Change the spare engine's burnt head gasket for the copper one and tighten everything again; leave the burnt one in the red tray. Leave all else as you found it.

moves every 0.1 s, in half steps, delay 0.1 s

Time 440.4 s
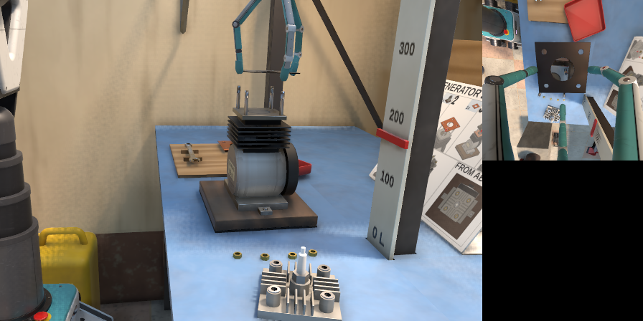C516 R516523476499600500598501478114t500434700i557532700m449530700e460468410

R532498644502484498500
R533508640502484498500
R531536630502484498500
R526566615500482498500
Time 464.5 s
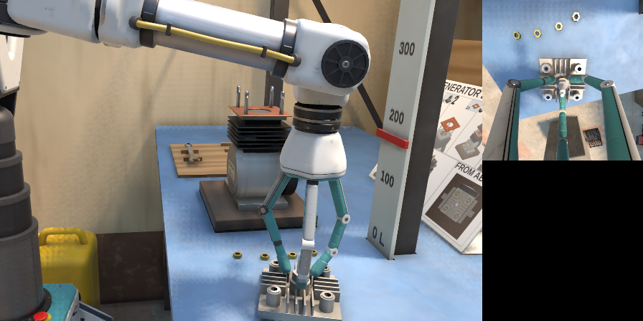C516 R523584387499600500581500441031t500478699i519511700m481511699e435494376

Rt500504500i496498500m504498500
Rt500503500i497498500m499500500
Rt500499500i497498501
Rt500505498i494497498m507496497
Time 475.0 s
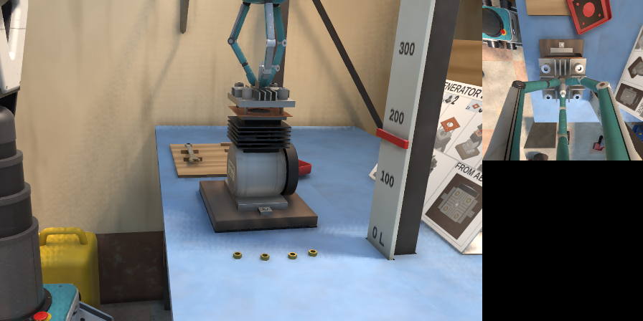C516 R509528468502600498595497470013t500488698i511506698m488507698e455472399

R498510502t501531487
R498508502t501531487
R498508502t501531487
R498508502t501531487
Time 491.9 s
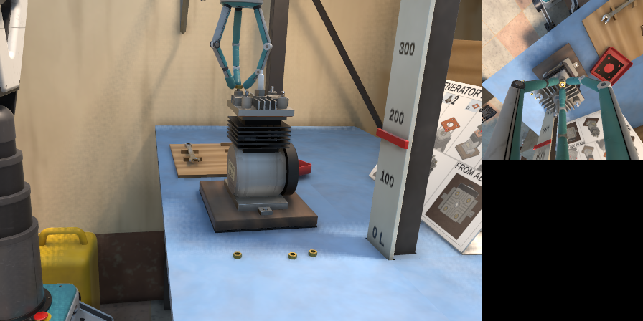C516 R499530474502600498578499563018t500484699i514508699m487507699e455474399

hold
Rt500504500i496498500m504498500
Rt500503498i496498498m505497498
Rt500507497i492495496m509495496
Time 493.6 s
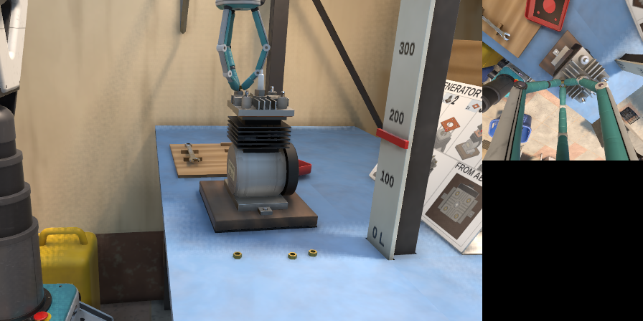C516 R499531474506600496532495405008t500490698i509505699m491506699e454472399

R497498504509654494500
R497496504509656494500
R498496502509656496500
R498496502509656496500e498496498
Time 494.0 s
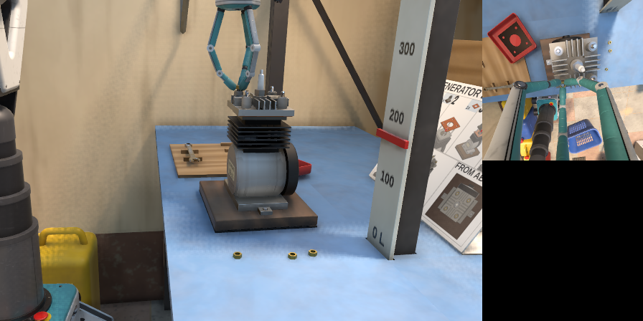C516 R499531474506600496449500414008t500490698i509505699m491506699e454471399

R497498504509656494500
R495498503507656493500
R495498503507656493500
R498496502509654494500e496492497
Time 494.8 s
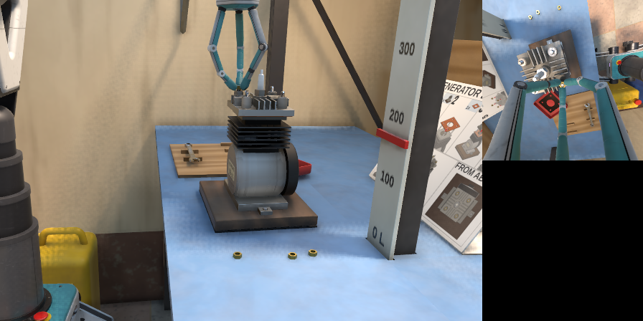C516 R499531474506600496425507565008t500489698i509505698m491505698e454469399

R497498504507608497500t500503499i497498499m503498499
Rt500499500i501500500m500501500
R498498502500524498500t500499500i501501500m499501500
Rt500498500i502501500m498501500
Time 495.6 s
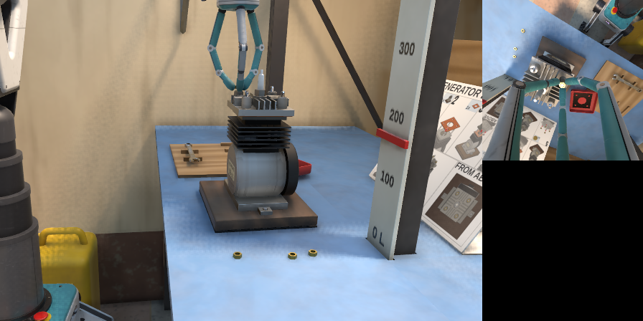C516 R499531474506600496483505598014t500486699i512506699m489506699e454469399

R498490502491368504500i502502501e498500498
R498492502491352506500t500498501e500500500
R495496503491346506500m499501501
R495498503491346506500
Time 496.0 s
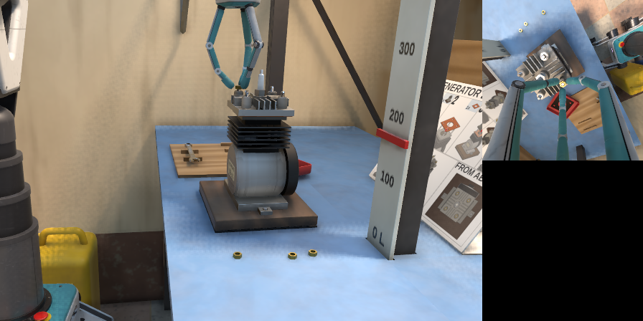C516 R499530474506600496430507571018t500485699i514508699m487507699e454469399

R497498504491344504500
R498496502491344504500
R498496502491344504500
R498498502491346506500
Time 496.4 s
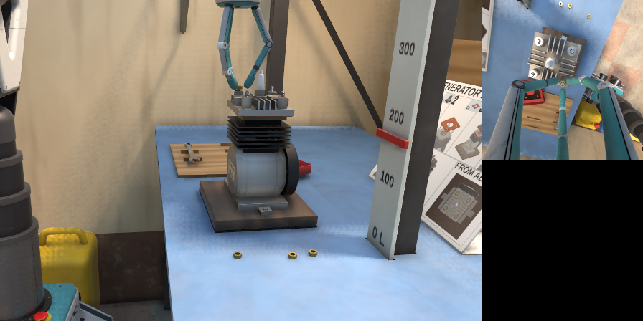C516 R499530474506600496400505492019t500484700i514508700m486508700e454470399

R498498502491346506500e499506496
R498498502491344504500
R498498502491344504500
R498498502491344504500
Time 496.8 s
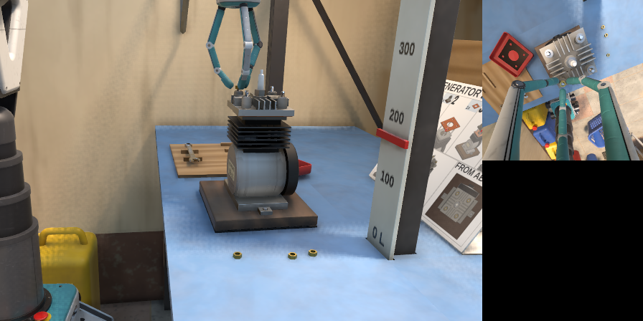C516 R499530474505600496442500419019t500484700i514508700m486508700e454471399

R498498502491346506500e498502498
R497498504491344506500
R498496502491344506500
R498498502491344506500
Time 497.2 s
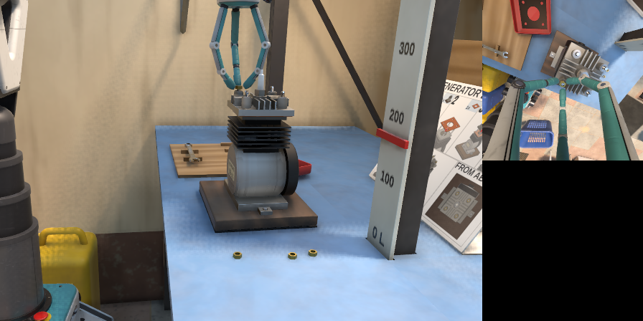C516 R499530474506600496525495403019t500484700i513508700m486508700e454471399

R498498502491346506500
R498498502491346506500
R498498502491344504500e498500498
R498498502491344504500t500504500i498498500m503498500
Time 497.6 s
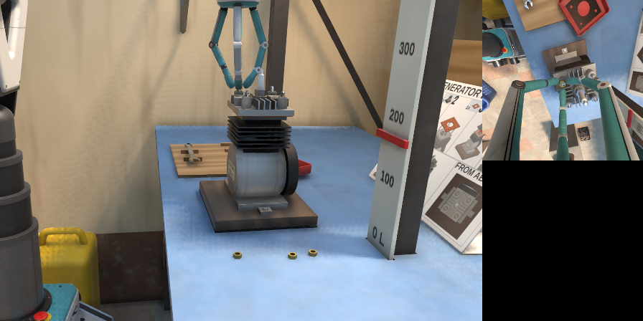C516 R499530474505600496590493457019t500484700i513508700m486508700e455472399

R498502502491344506500t500506500i496497500m505497500
R498504502491352506500t500506500i496497500m505497500
R498506502493394505500t500503499i497499499m503498499
R498504502498440502500t500507497i492496497m509495496
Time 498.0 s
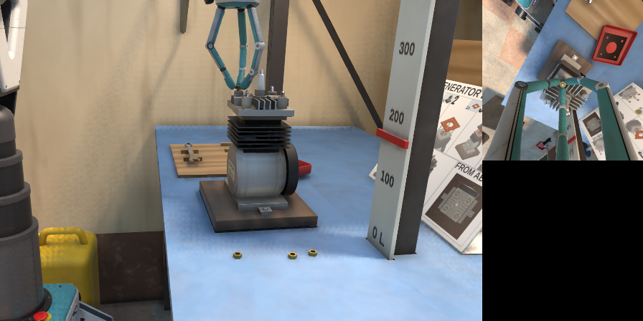C516 R499530474506600496591496541012t500488700i511506700m489506700e455473399

R498500502t500511495i487493494m514492493
Rt500511495i486492494m515492493
hold
Rt500508497i489493495m512493495
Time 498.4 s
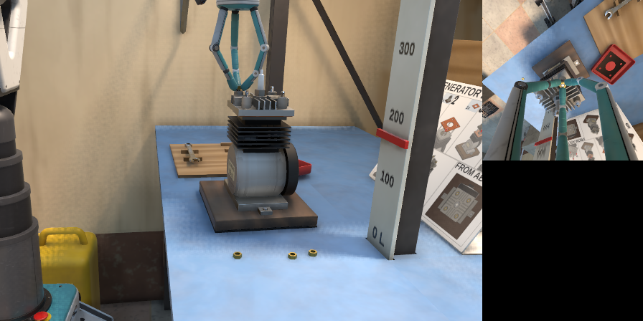C516 R499531474506600497577498563008t500490698i509505699m491506699e454473399

R497498504500526500500t500507498i492495496m510495496
R497498504502572498500
R497498504505616495500t500507498i491495497
R497498504507642493500m509494496e497496495
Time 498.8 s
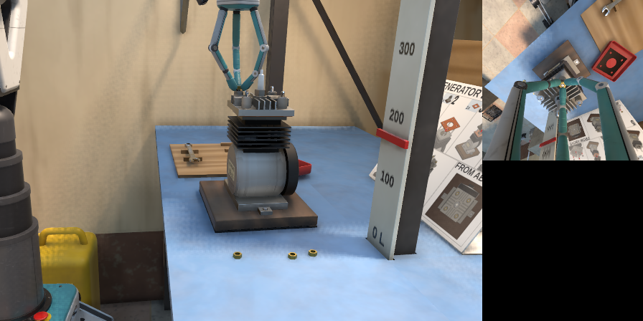C516 R499531474505600496585497553009t500489699i510505698m491506699e455473399

R498498502509650494500
R498498502509654494500t500509497i489494496m512492495
R498498502509654494500t500510497i487493495m514491495
R498498502509656494500i486492494m514491494
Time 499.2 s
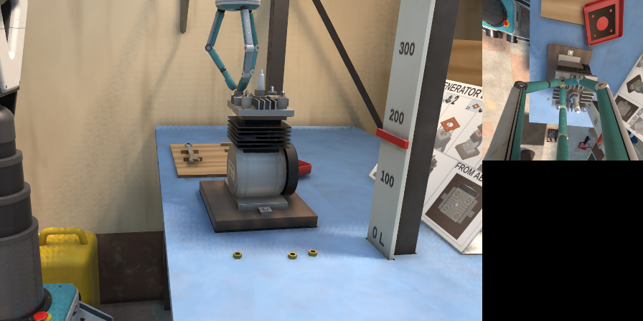C516 R499531474506600496597494475009t500490698i510505699m491506699e455473399

R498498502509656494500e497498495
R498498502509656494500
R498498502509656494500
R497498504509656494500
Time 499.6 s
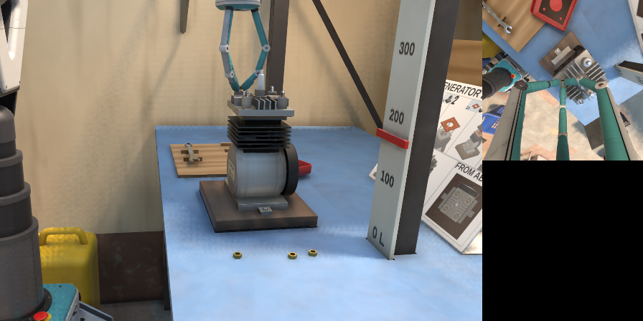C516 R499531474506600496542494410008t500490699i510505699m491506699e454472399

R498498502509656494500e497496495
R498498502509654494500
R498498502509654494500
R498498502509656494500
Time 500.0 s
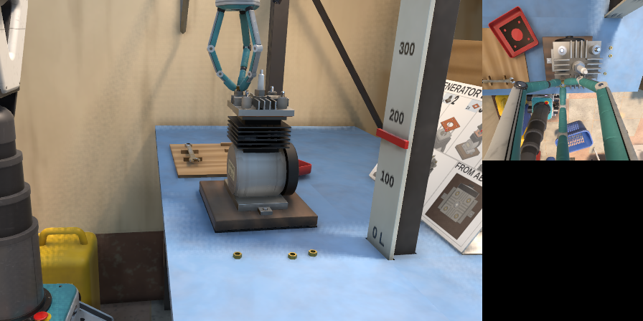C516 R499531474506600497458499409008t500490699i510505699m491506699e454472399

R498498502509656496500
R498498502509656496500e498492500
R498498502509656496500t500511496i485494494m512491495
R498498502507656493500
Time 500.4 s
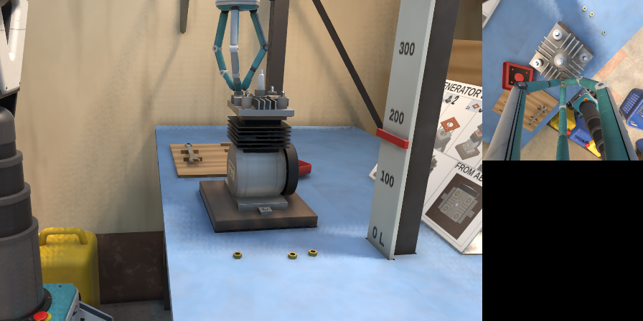C516 R499531474506600497404505474008t500489699i510504699m492505698e454471399

R498498502507656493500
R498498502507654493500
R497498504509654494500
R497498504509656494500e497498495
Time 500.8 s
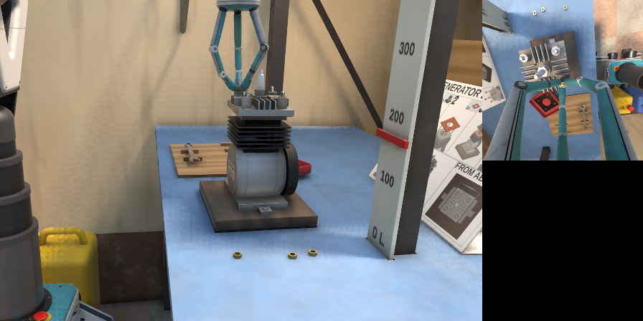C516 R499531474506600496418507557008t500490699i509505698m491505699e454470399

R498498502509630496500t500505498i493496497m507496497
R498498502505584497500t500501500i500500501m500501500
Rt500499500i501501500m499501500
R498498502500514500500t500499500i501501500m499501500
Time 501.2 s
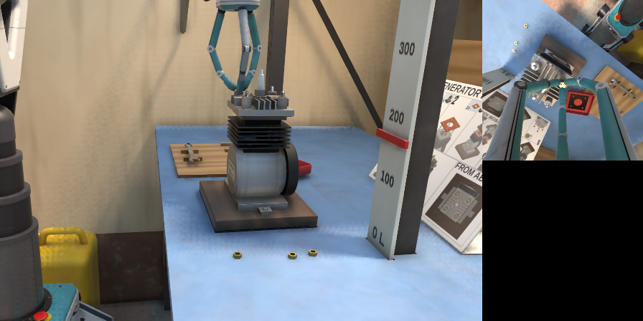C516 R499531474506600496478505597009t500489699i510505699m490505699e454470399

Rt500498500i501501500m498500500
Ri501501500
hold
Rt500499500m499501500
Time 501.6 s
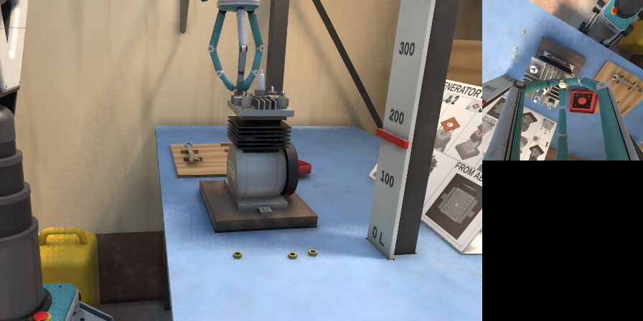C516 R499531474506600496484505599014t500486699i512507699m488506699e454470399

R497494504498474500500t500499500i501501500
R497490504495428503500t500498500i502501500m499501500
R497488504493384505500
R498492502493358505500e498500498
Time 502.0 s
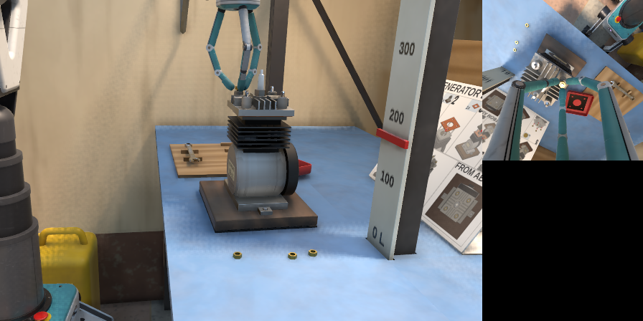C516 R499531474506600496464506593017t500485699i513508699m487507699e454470399

R498494502491348504500
R496496501491346504500
R496496501491346504500
R498498502491346506500
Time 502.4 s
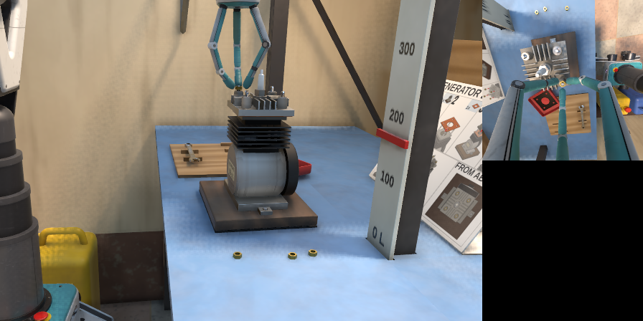C516 R499530474506600496406507535018t500484699i514508699m487507699e454470399

R498498502491344506500
R498498502491344506500
R497498504491344504500e498500498
R498498502491344504500
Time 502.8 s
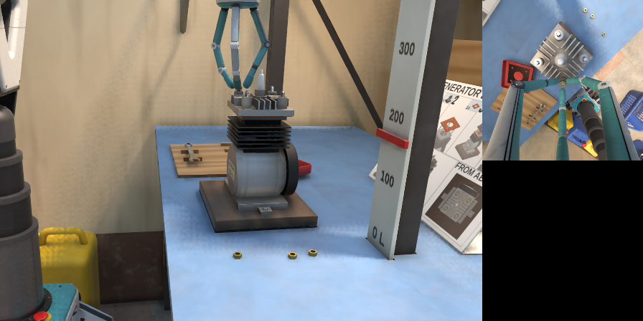C516 R499530474505600496413503451018t500484699i514508699m487507699e454471399

R498498502491344504500
R498498502491346506500
R498498502491346506500
R497498504491344506500
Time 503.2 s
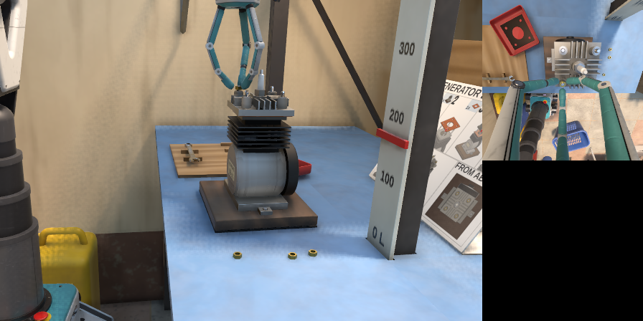C516 R499530474506600496482497402018t500484699i514508699m487507699e454471399

R498498502491344504500
R498498502491344504500
R498496502491344504500e498500498
R498496502491344506500
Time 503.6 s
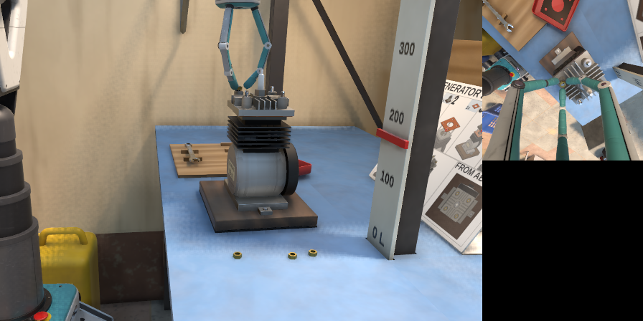C516 R499530474506600496563493423018t500484699i513508699m487507699e455473399

R498496502491346506500
R498498502491346506500
R498500502491346506500t500504500i497498500m504498500
R498504502491344506500
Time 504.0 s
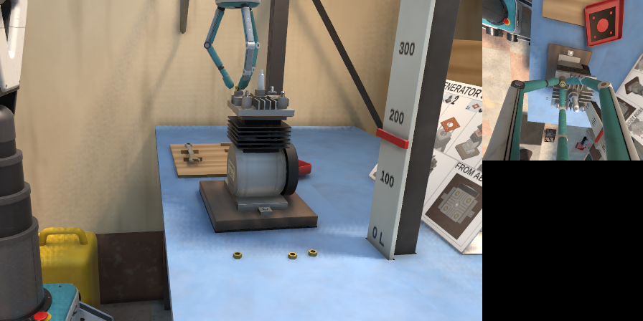C516 R499530474506600496600494499018t500484699i513508699m487507699e455473399

R498506502493370505500t500504500
R498504502495416503500t500499500i497498500m500501500
Rt500503499i497498499m505498498
Rt500507497i491495497m510494496
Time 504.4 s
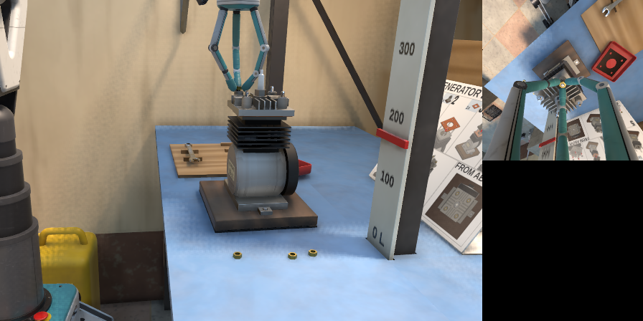C516 R499531474506600497579498561012t500487699i511506699m489507699e455474399

Rt500508497i491495496m511493496
Ri491495496m510494496
R497498504500508498500
R497498504502548498500e497494495
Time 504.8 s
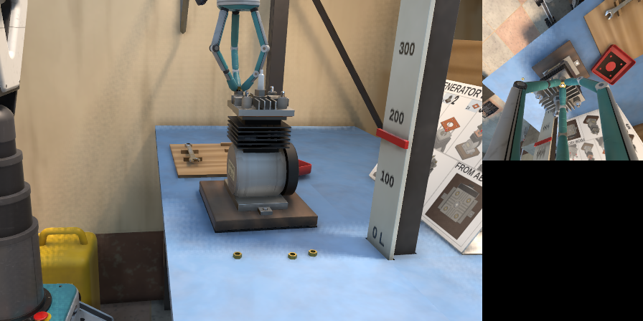C516 R499531474505600496578498563009t500489698i510505698m491506699e455474399

R497498504505594497500
R498496502507632495500i492496497
R498498502507648493500
R498498502509654494500t500508498i490495497m511493496
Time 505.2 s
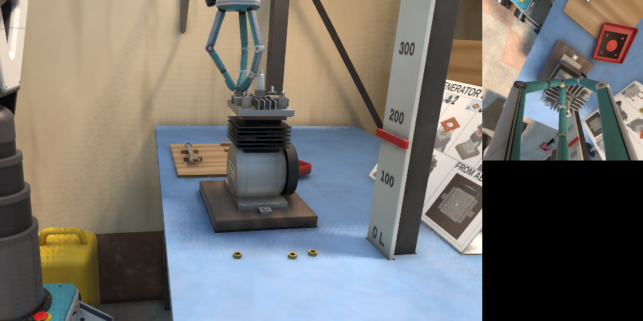C516 R499531474505600496598495517009t500489698i510505698m491506699e455473399

R498498502509654494500t500509498i488494496m513492495
R498498502509654494500t500510497i487493495m514492494e497498495
R498498502509656494500
R497498504509656494500
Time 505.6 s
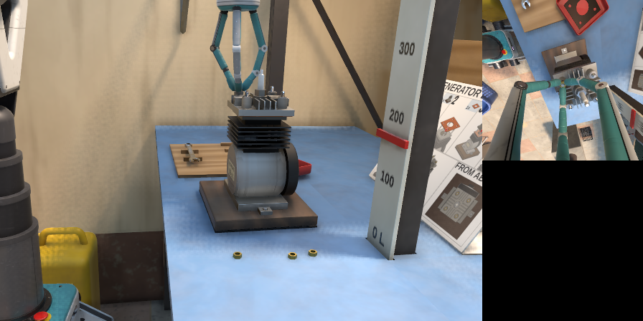C516 R499531474506600496577493436008t500490699i510505699m491506699e455473399

R498498502509656494500i486493494
R498498502509656494500e497498495
R498498502509656494500
R498498502507656493500
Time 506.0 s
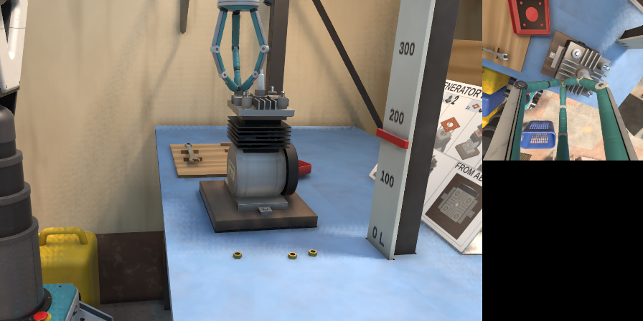C516 R499531474506600497500496400008t500490699i510505699m491506698e454473399

R498498502509654494500
R498498502509654496500e498496498
R498498502509656494500
R498498502509656496500
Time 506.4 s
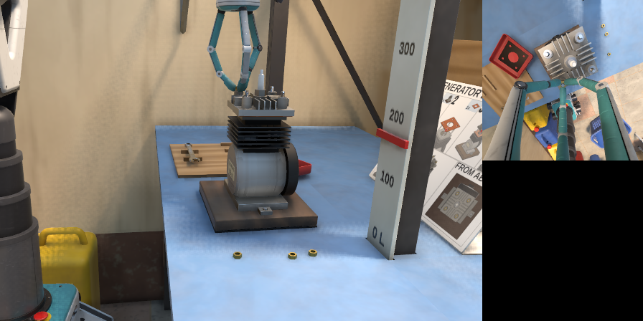C516 R499532474506600497424502435008t500490699i510505699m492506698e454472399

R498496502507656493500
R498498502509656494500
R498498502507656493500e496492497
R498498502509656496500
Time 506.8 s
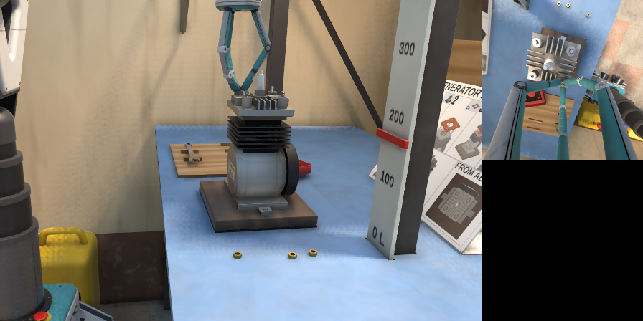C516 R499532474506600496402507517008t500490699i510505699m492506698e454472399

R498498502509656496500
R498498502509654494500
R498498502507646493500t500507497i489495496m510493496
R498498502505606495500t500502499i496498499m503498499
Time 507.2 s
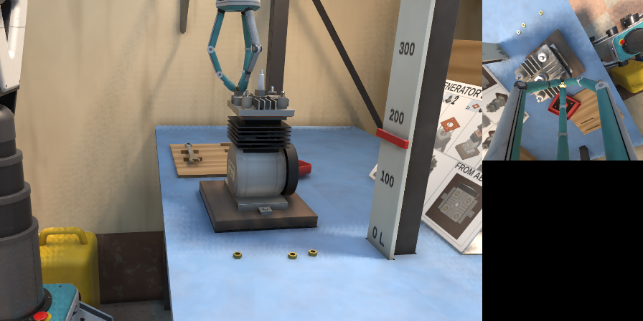C516 R499532474506600496459506591008t500490699i510505698m491506698e454470399

R497498504504562499500t500499500i501500500m499500500
R498498502t500499500i501501500m499501500
R498498502500508500500t500498500i501501500m499501500
Ri501501500m499501500
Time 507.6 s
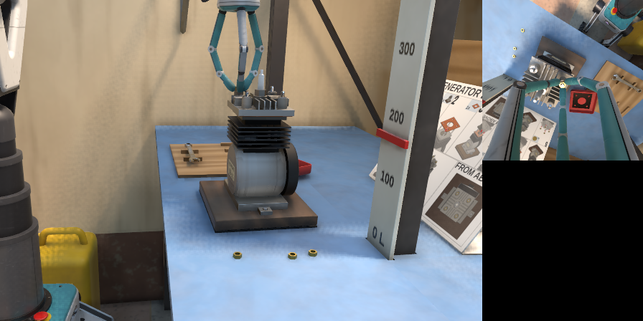C516 R499532474505600496484504599012t500487699i511506699m490507699e454471399

R495496503498492500500
R497492504498452502500
R498490502495404503500t500499500i501501500m499500500e498498498
R498490502493368505500m498500500e498498498
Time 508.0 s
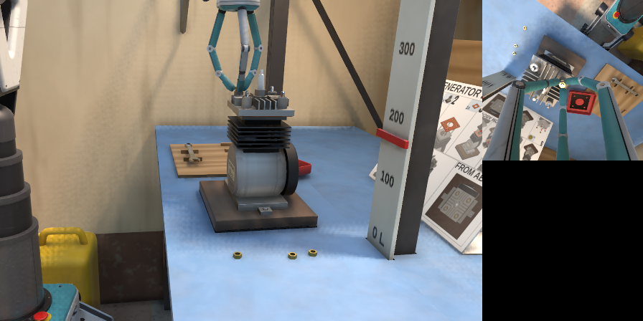C516 R499531474506600496472505596014t500486699i512506699m489507699e454471399

R498492502491352504500t500498501e500500500
R496494501491348504500i501501501e498502498
R496496501491346504500m499501501
R496498501491344506500
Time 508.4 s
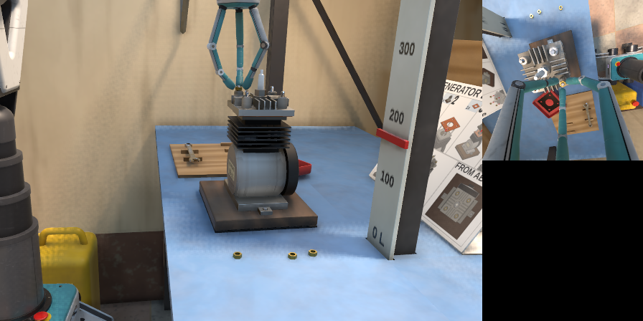C516 R499530474506600496411507545018t500484700i513508699m487507699e454470399

R498498502491344506500
R499498504491344506500
R497498504491344504500
R497498504491344504500
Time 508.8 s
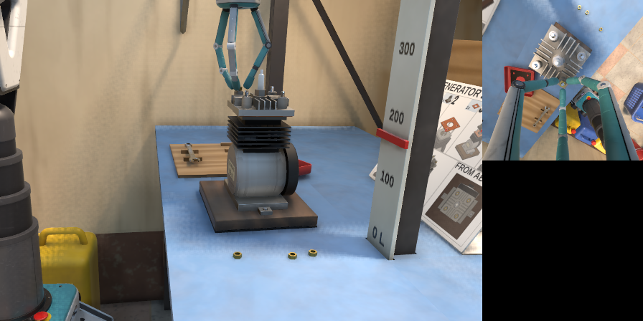C516 R499530474505600496408503460019t500484700i514508700m486508700e454471399

R498498502491344504500e499504496
R498496502491346504500
R498496502491346506500
R498496502491346506500
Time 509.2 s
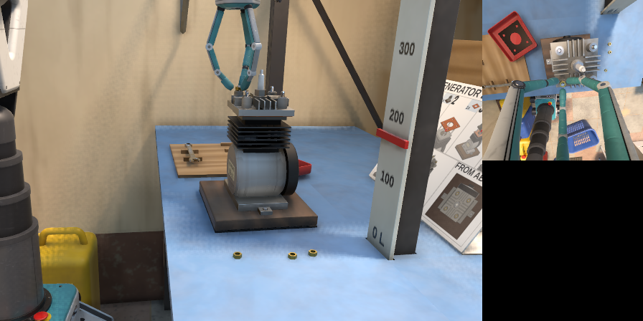C516 R499531474506600496471498404019t500484700i514508700m486508700e455472399

R498496502491344506500e498502498
R498498502491344506500
R498498502491344506500
R498500502491344506500
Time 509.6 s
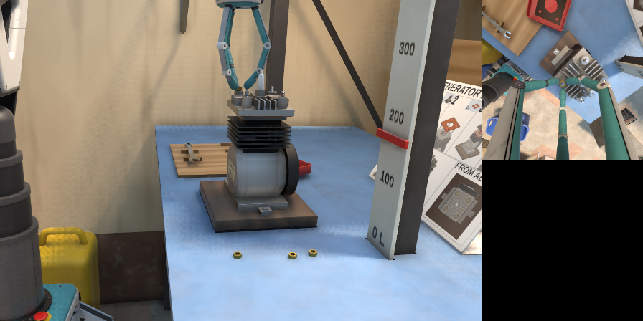C516 R499530474506600496555494416019t500484700i513508700m486508700e455472399

R498498502491344506500
R498498502491344504500
R498498502491346504500t500503500i497498500m503498500e497500495
R498502502491346506500t500505500i495497500m505497500
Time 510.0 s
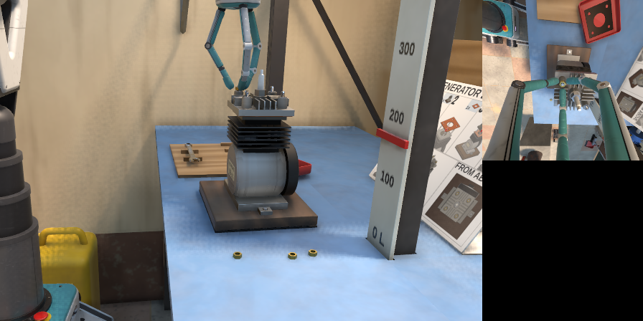C516 R499530474506600496599494489019t500484700i513508700m486508700e455473399

R498504502491354506500t500505500m505497500
R498506502493392505500t500503499i496498498m504497498
R498504502t500507497i491493496m510495496
Rt500511495i485490493m515492493
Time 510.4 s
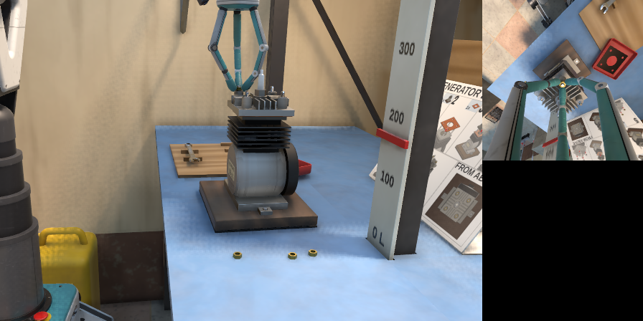C516 R499531474506600496581498558011t500488700i510507700m490506700e455473399

Rt500511495i485490493m515492493
R498498502500498500500t500510496
Rm514492494
hold
hold
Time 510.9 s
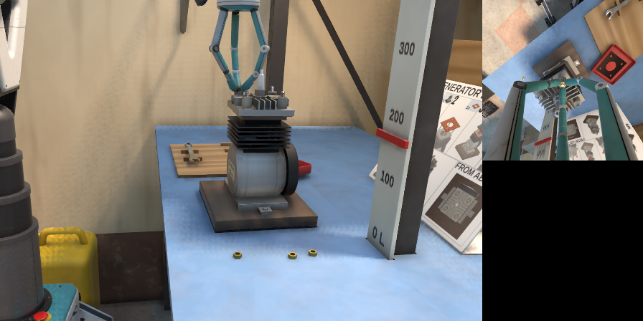C516 R499531474506600496577498563008t500489698i509505699m491505699e455474399

R498498502502548498500
R498498502505596497500
R497498504507636495500
R497498504509650494500e498496498
